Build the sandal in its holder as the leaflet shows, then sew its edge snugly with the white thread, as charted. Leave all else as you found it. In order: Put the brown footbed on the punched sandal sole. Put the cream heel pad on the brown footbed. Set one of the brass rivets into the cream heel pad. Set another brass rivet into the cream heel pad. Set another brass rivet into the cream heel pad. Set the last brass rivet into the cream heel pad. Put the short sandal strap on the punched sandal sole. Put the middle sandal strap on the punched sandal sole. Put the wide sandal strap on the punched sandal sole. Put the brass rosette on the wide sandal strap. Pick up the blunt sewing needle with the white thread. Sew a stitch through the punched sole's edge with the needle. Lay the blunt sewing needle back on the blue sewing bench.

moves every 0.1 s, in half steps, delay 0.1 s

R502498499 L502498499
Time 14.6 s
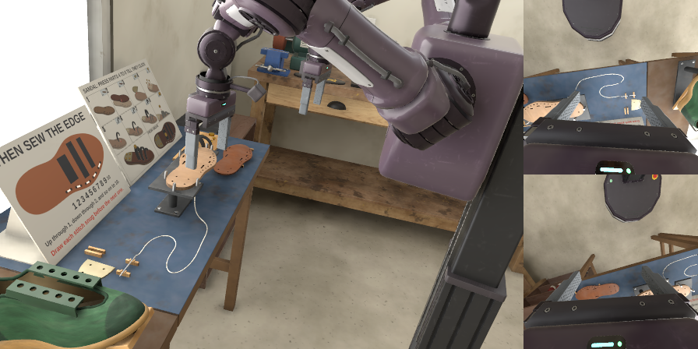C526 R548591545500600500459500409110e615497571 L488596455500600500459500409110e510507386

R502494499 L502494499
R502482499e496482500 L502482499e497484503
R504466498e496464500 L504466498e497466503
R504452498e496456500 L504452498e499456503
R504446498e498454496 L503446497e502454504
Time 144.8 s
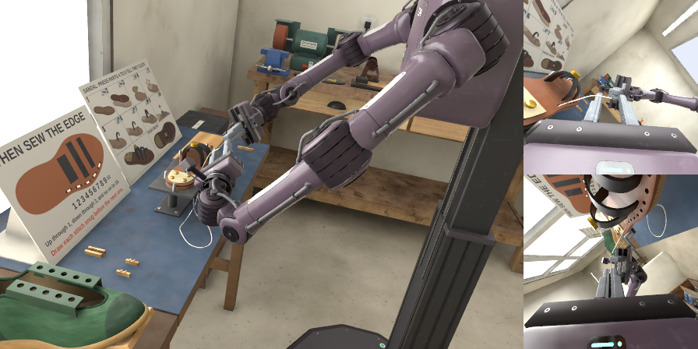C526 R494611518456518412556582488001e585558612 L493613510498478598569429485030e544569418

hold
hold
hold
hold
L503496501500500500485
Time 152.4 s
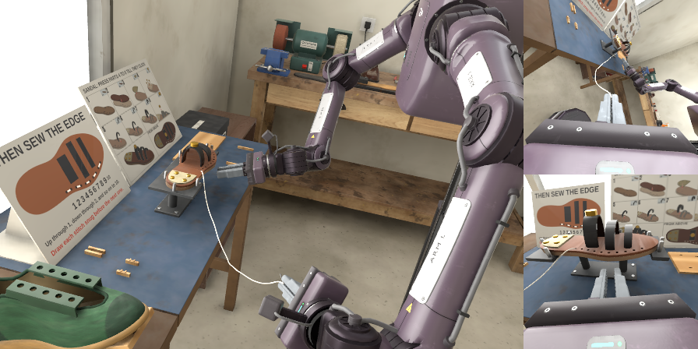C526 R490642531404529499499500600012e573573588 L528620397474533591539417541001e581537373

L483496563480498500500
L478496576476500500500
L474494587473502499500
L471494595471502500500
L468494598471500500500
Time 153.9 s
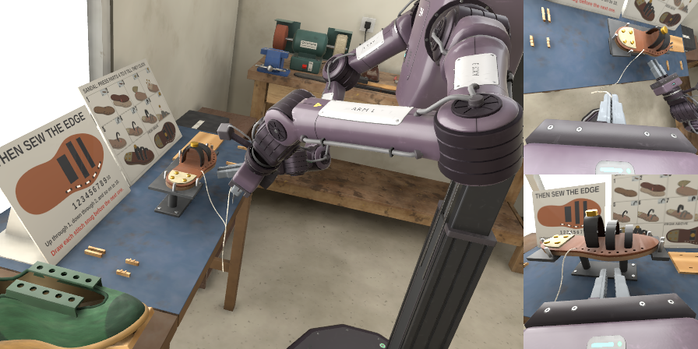C526 R490641530404529499499500600012e573573587 L504617466472582549539463584001e573545378

L467492599471500500500
L468492598471500500500e380532622
L469490596471502500500e377488619
L468490592471500500500e382460625
L467490590474500501500e398444627
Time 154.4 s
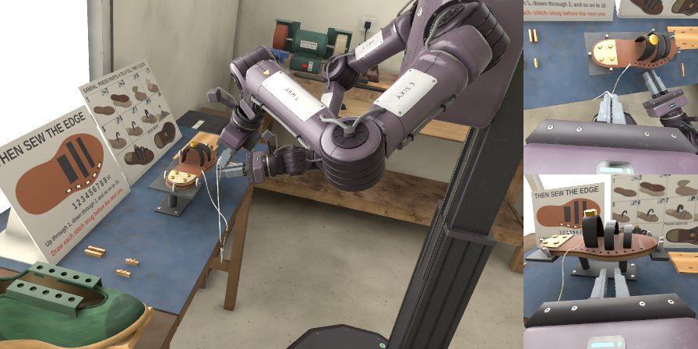C526 R490642531404529499499500600012e573573587 L494615493473592526540486590001e544562409

L465494582481500502500e426442607
L467502571490500502500e452450586
L469508556e470462564
L474508543e482472550
L486504522e491484528
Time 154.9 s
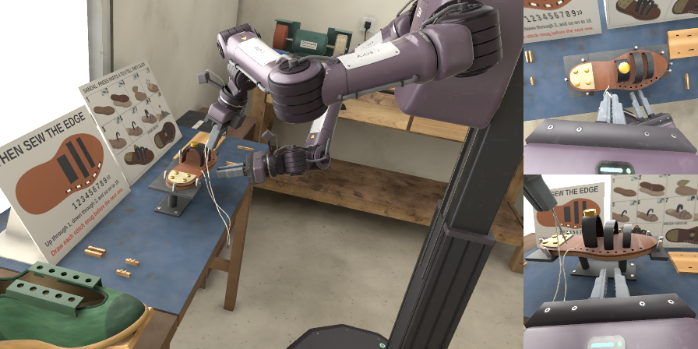C526 R490642531404529499499500600012e573573588 L484615514472595512540500592001e526548435

L498500505
hold
hold
hold
hold
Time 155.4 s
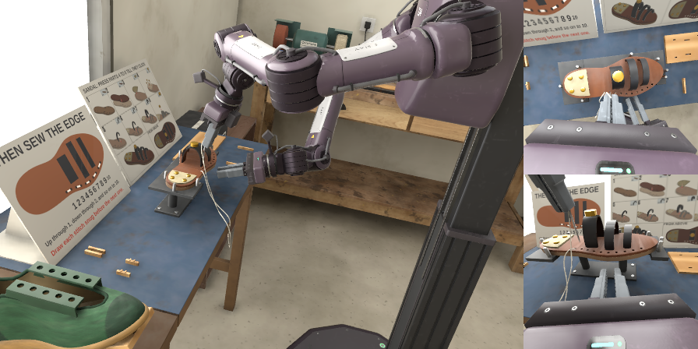C526 R490642531404529499499500600012e573573587 L482616517471595513540500592001e524546438

hold
R478498481 L502506499
R456498463 L504514498499500498500
R458498458500502500500e478504457 L504514498
R473498460 L502508499
R483498459 L502506499
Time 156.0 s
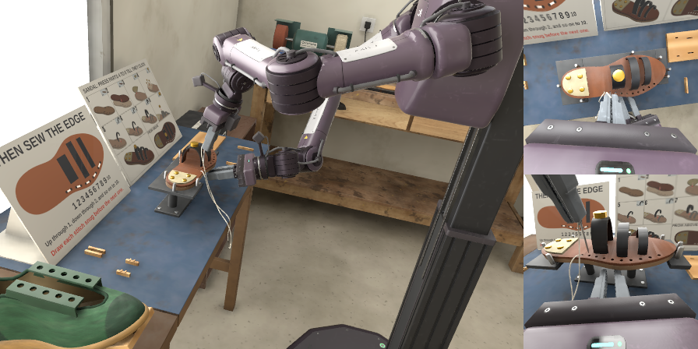C526 R483642525404529500500500600012e570573581 L482618517472595512540500592001e525547439

R492498464 L504508500
R497496479 L504510500
L502510499
L502506499
hold
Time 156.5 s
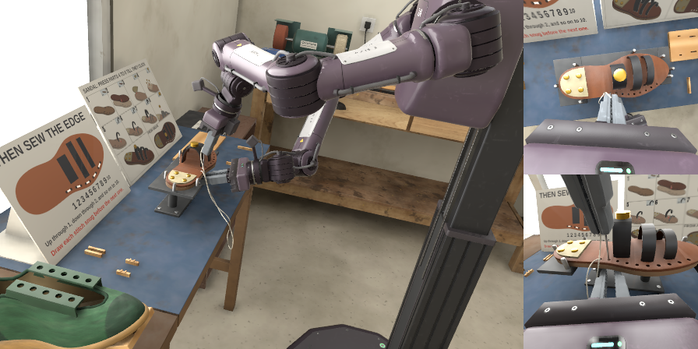C526 R480641517404529500500500600012e569575575 L482621517472595512540500592001e525548439

L503498501
hold
hold
hold
hold
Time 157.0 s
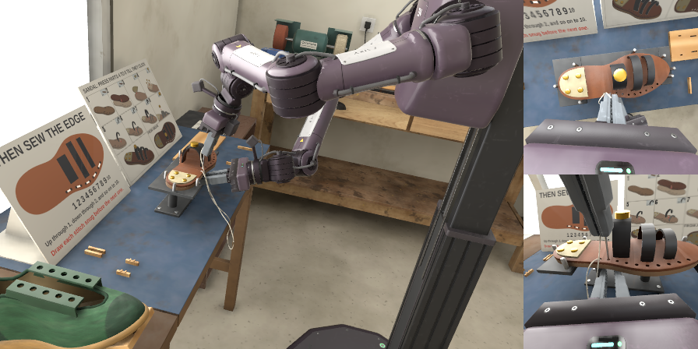C526 R480641518404529500500500600012e569575575 L482622517472595512540500592001e525549438

L503510501
L503522501
L504526498
L502524499
L502526499
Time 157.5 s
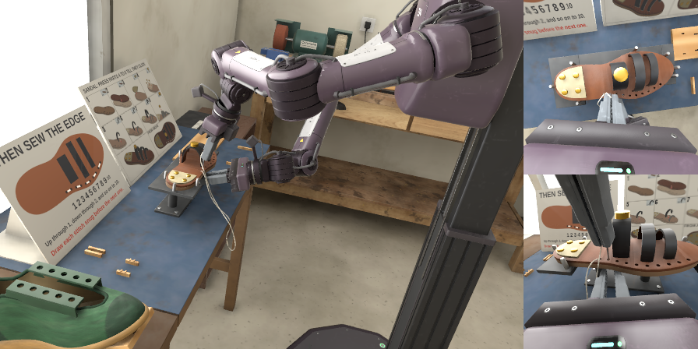C526 R480641518404529500500500600012e569575575 L482626517472595512540500592001e526550439

L504524500
L504512500
L502502499
hold
R504498498500500500488
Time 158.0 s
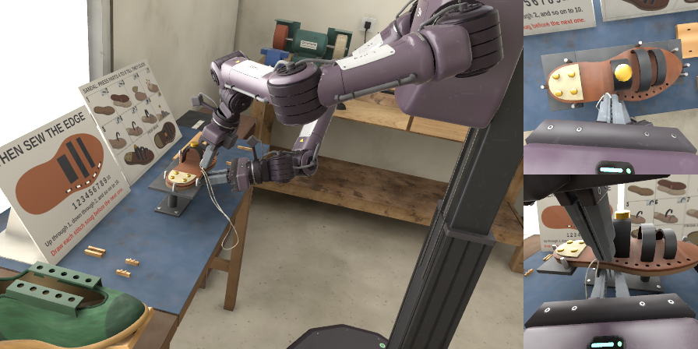C526 R480641518404529500500500600012e569575575 L482631517472595512540500591001e527552439

hold
hold
hold
L503498501498500501510
L503498501498500501508
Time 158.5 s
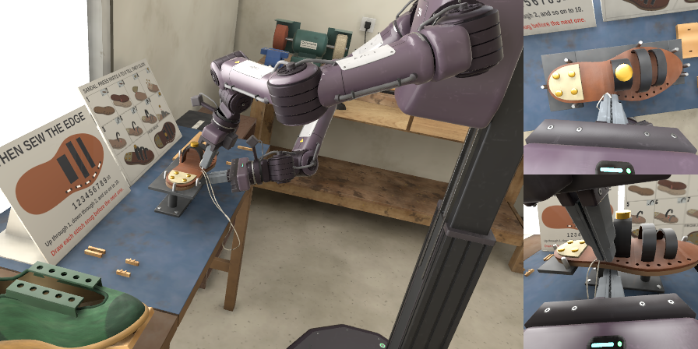C526 R480641517404529500500500600001e569575575 L482631517472595512540500591001e527552439

L503498501500500500500
hold
R503502501 L504494498
R503516501 L512476497500498500500
R502532499 L519458498502494499507
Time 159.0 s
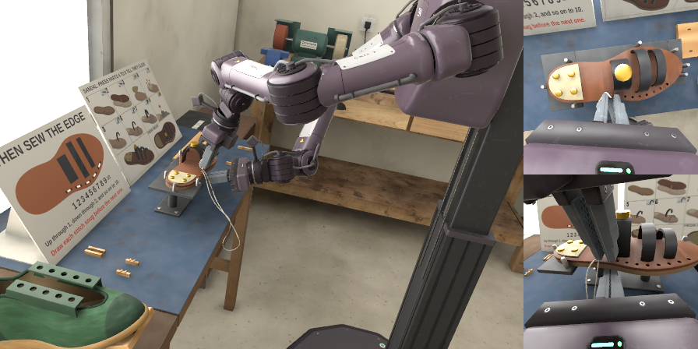C526 R480642518404529500500500600001e569575575 L482630517472595512540500591009e526552439

R502538499 L524460500505482496500
R504538498 L524472500507472490513
R503536501 L523480502508468488500e497494508
R507530501 L522484505510466489515e494484505
R530510499 L522488505510466489500e493482503
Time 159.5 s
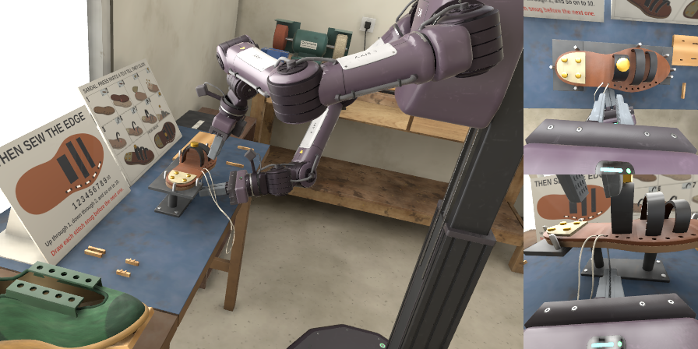C526 R480652517404529500500500600001e572579568 L488622517476596512522494597022e526550438

R549492497497500499500 L520492506508468490500e494484505
R543486498483500501500 L518498505508468490500e494486505
R525488497470500501500 L514502507508466490500e494488507
R514488498463502502500 L511504506508466490500e495488504
R514488496461502502500 L512506508510468489500e497492503
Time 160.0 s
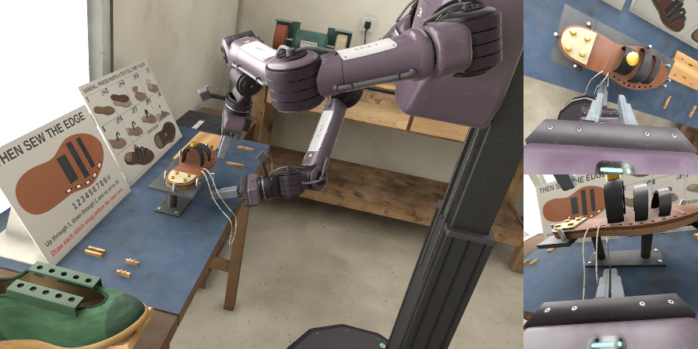C526 R488652517404529497500512599001e575580572 L492621518482597514489484598026e524546438

R514488496461502502500 L511508506510468489500e500500500
R514486498461502502500 L513508505508466490500
R515486495461500502500 L514508507508466490500
R514486498461500502500 L512510508508468490500
R512484497461502502500 L512510508508468490500
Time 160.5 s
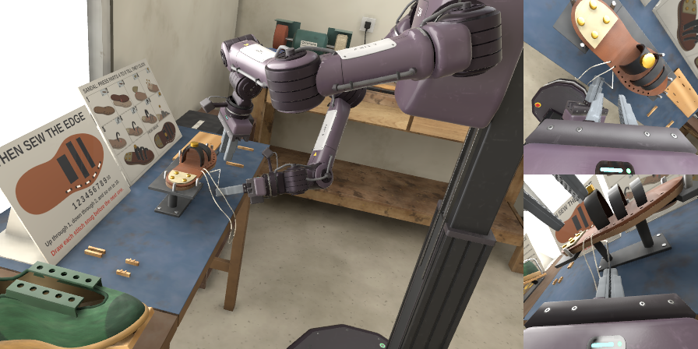C526 R492649516404525488501547588001e579582576 L495623520487598517457479588026e525547438

R513486499462502500500 L512510508510468489500
R514486498461500501500 L512510508511466490500
R514484496461502502500e509504505 L511508506509466491500
R514486498463502502500e507504501 L512508508508468490500
R514486498463502502500 L510510508508468490500
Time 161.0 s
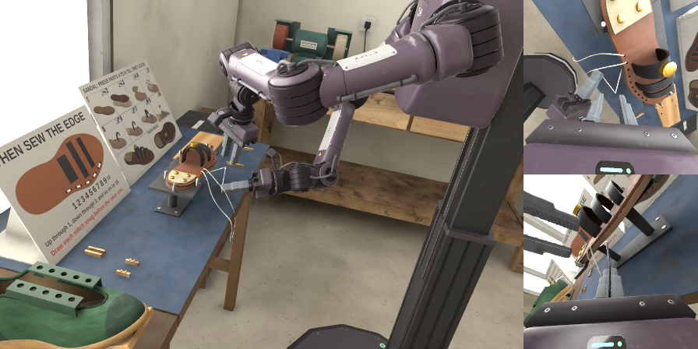C526 R495645515403518482502576565001e582583579 L498626522490597522429477567026e527552437

R514486498461502502500 L510510508510466489500
R514484496461500502500 L510508508510466489500
R514484498461500502500 L512508508508468490500
R513484499461502502500 L512510508509468491500
R513486499463502502500 L510510507509466491500
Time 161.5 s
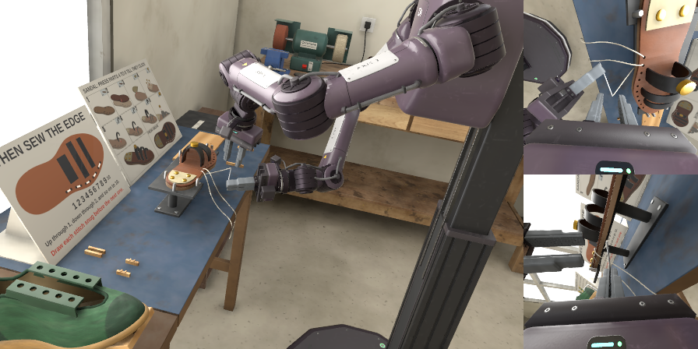C526 R498641514403509477501594533001e587585580 L500629525493596528410482540026e530557436

R513486499465502501500 L510510507510466489500
R511492499478500501500 L510508508510468489500
R504496500492500502500 L510510508509470491500
L507518506505482496500
L501524502
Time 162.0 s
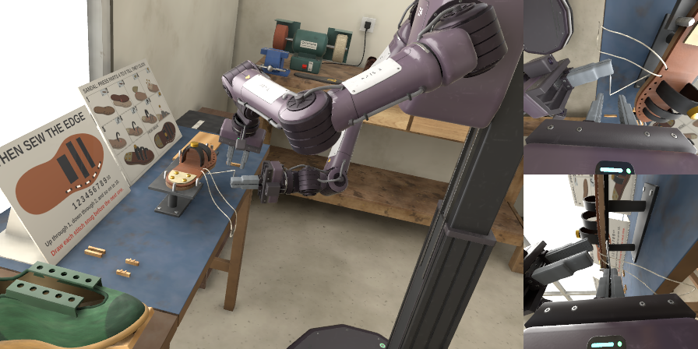C526 R500639514403502477501600509001e590587579 L502632527492594534401489508026e533563433

L499526503500500500500
L499526503
hold
L502502499
hold
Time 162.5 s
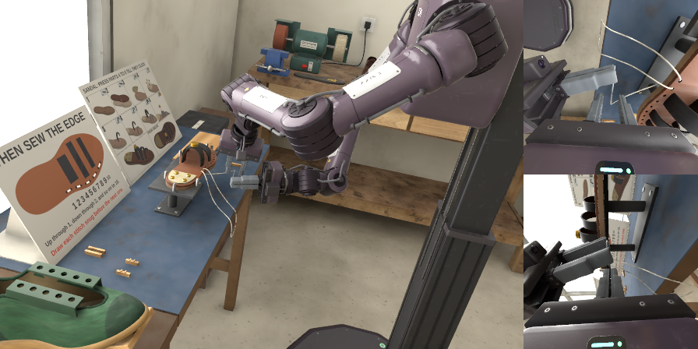C526 R500639514403502477501600509001e590587579 L502639528492594534401489506026e535565434

L502500499500500500474
hold
hold
hold
hold
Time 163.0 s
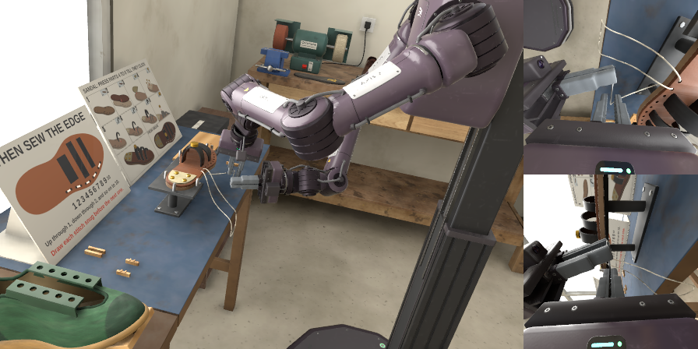C526 R500639514403502477500600509001e590587579 L502639528492594534401489506005e535565434

hold
hold
hold
R502498499500500500511
hold
hold
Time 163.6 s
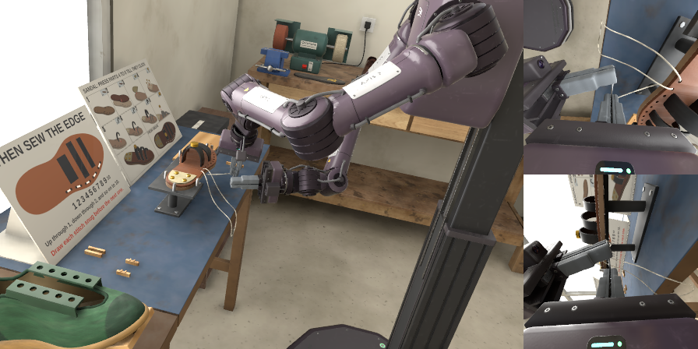C526 R500639514403502477501600509001e590587579 L502639528492594534401489506001e535565434

hold
hold
hold
R518498505 L502496499
R547496511e510498522 L504492498
R561492518505498497500e511490539 L505488487
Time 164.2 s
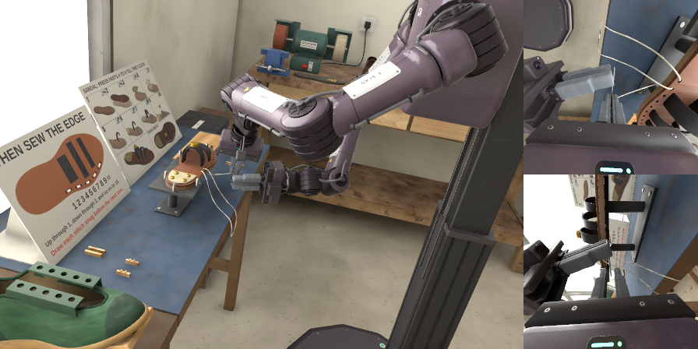C526 R503639515403503477501600509012e591587580 L502638527492594534401489506001e535565434

R550486518512494492500 L506486466
R533480520518492487500 L509486439500502504500
R522474519523488483500 L512492411500508509500
R514472520526486479500 L515496394500512515500
R508474518527486478500 L518502392501516522500
